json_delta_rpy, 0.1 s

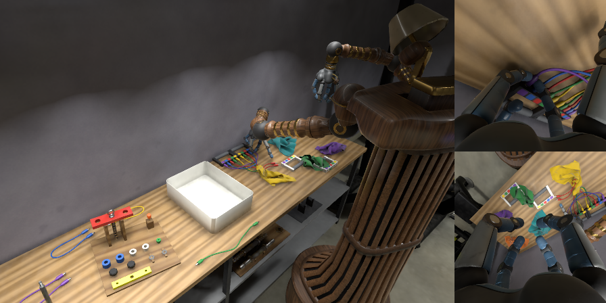R 546 46 486, 0 0 -100, 81 58 0, 44, tips 0 -32 178, 31 0 179, 0 31 178, -32 0 179. L 769 347 20, -10 17 -98, -85 -52 0, 163, tips 0 148 155, 12 4 177, 0 -34 132, -17 6 178. Base. Camera -899 1093 1170, 80 -26 -54, -28 -96 5

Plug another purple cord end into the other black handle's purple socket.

{"left": {"position": {"x": 0.0, "y": -0.4, "z": 0.2}, "rotation": {"roll": -0.2, "pitch": -0.1, "yaw": -0.2}}}
